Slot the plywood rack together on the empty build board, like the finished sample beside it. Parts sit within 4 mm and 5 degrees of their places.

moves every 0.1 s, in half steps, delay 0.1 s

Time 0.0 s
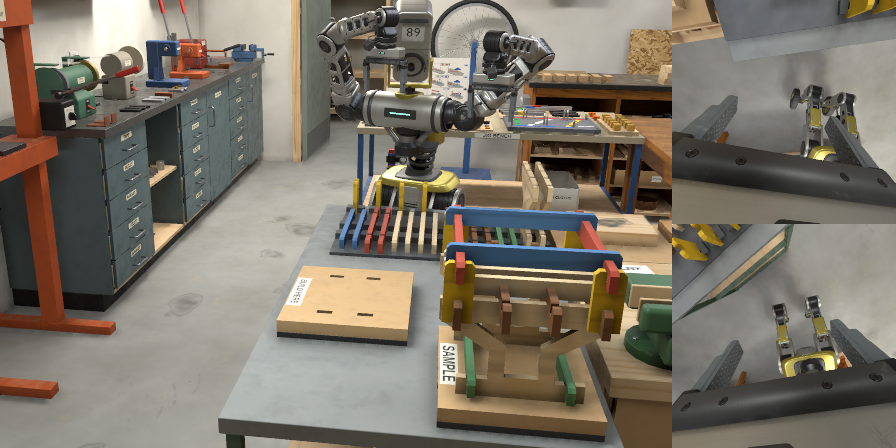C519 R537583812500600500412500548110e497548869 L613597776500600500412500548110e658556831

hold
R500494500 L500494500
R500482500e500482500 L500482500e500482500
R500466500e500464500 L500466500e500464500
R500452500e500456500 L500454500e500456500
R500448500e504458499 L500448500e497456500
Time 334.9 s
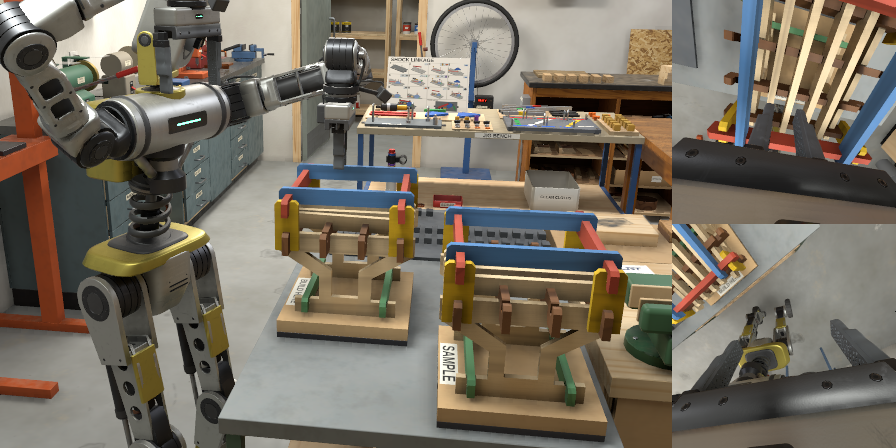C519 R438545558500600500449500414110e381522529 L500589602499600500486500401025e508550672

L454498434
L456498437
L463498448
L473500463
L487500482
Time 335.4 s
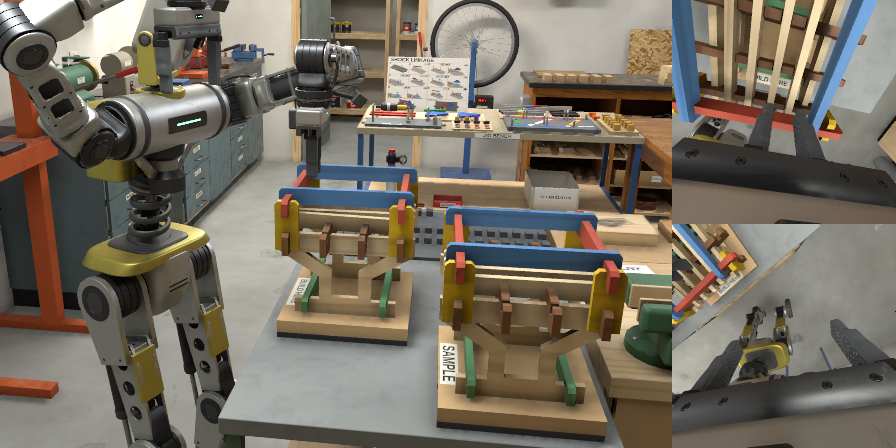C519 R438545558500600500449500414110e381522529 L487589584499600500486500401025e502547653

hold
L500500500
L500500500500500500475
hold
hold
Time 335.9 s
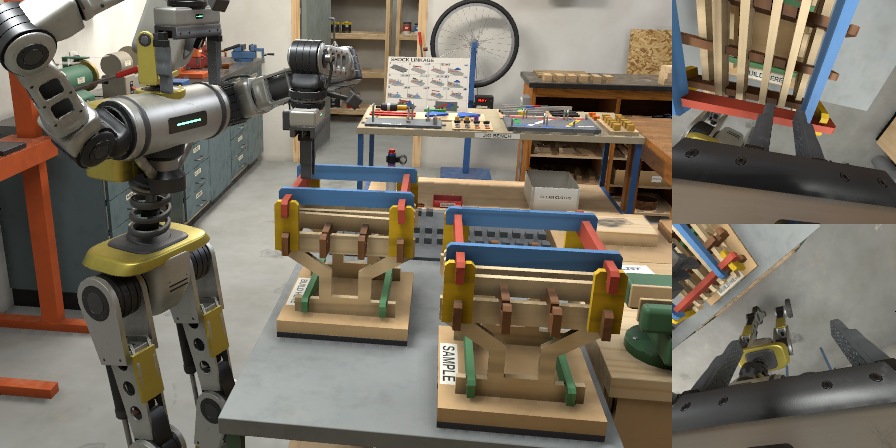C519 R438545558500600500449500414110e381522529 L486589583499600500486500401000e502547652

hold
L500508500
L500530500
L500550500
L501560502
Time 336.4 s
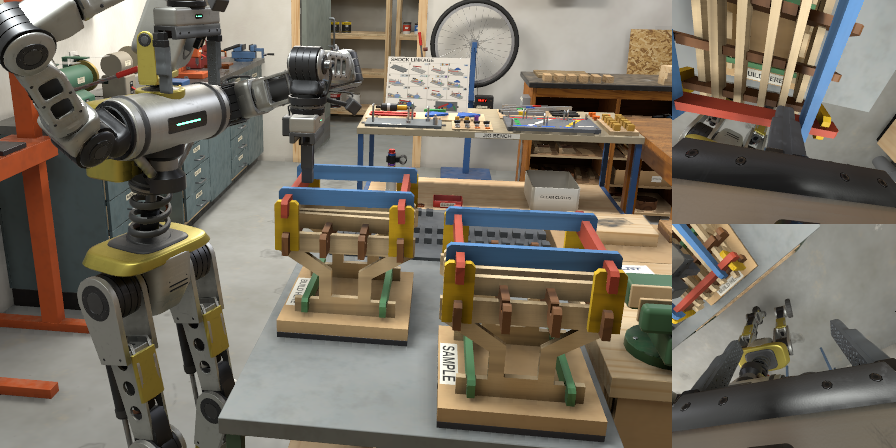C519 R438545558500600500449500414110e381522529 L486593583499600500486500401000e502548652

L500558500e508522503
L500552500
L500542500
L500526500
L500514500
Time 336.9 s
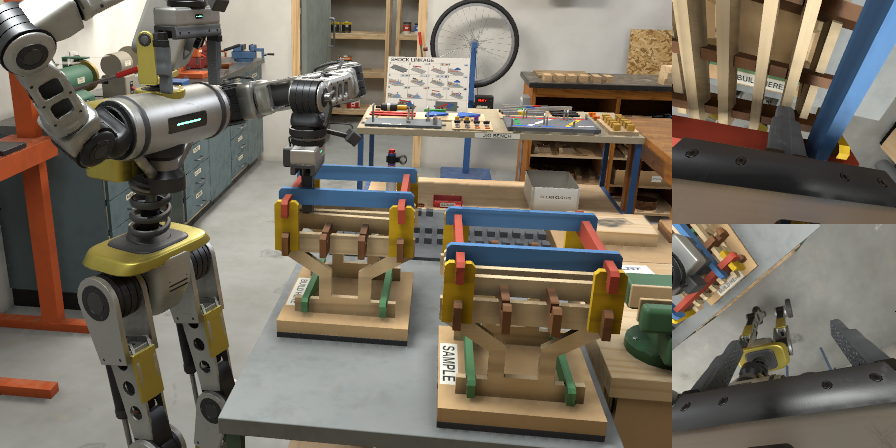C519 R438545558500600500449500414110e381522529 L486607583499600500486500401000e504555653

L500510500
L500508500
L500500500
L500486500
L502462499
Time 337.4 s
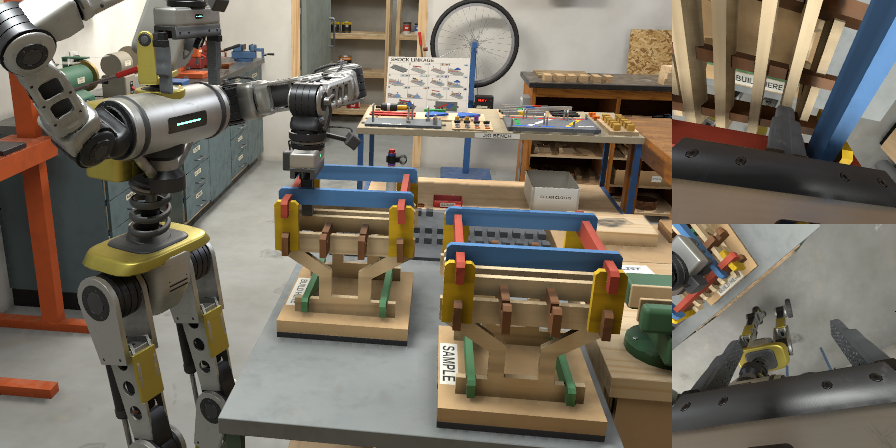C519 R438545558500600500449500414110e381522529 L486608583500600500486500401000e505556653

L500444500
L498440501
L500440500
L502446499
L500458500e490474501
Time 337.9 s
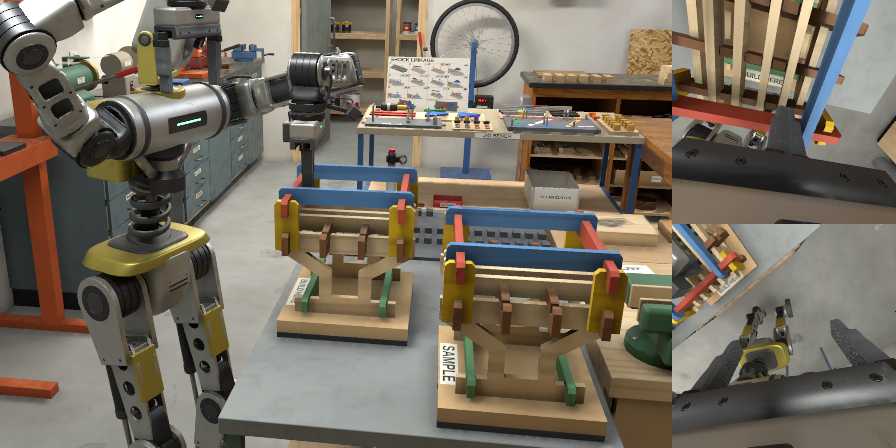C519 R438545558500600500449500414110e381522529 L486591583499600500486500401000e502548652

L500478500
hold
hold
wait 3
L500502500
hold
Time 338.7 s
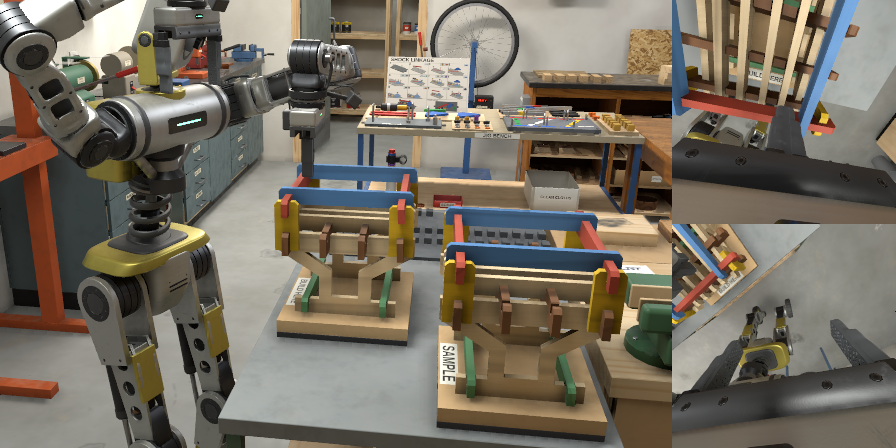C519 R438545558500600500449500414110e381522529 L486589583499600500486500401000e501546652

hold
hold
L498476504500500500540
L495450510500500500540
L488438523499500498540
L482438534500500500540
